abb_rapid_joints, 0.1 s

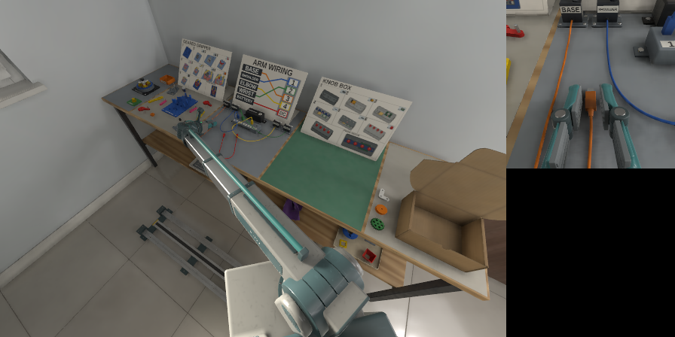R joints -25 80 184 199 -67 -63 -92, 962 224 827, 70 -57 -43, -63 -78 0, 20. Torso joints 579. Base. Camera 29 156 1561, 60 -11 -79, -19 -98 0
MoveAbsJ [-25.2,80.1,184.4,199.2,-66.7,-62.6,-91.7], vmax, fine, tool0;
g_MoveTo 19.9;
Set_torso [578.8];
Set_base [0.0,0.0,0.0];

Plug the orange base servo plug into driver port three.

MoveAbsJ [-25.2,79.5,186.7,201.6,-67.2,-62.9,-91.2], vmax, fine, tool0;
Set_base [0.1,0.1,0.0];
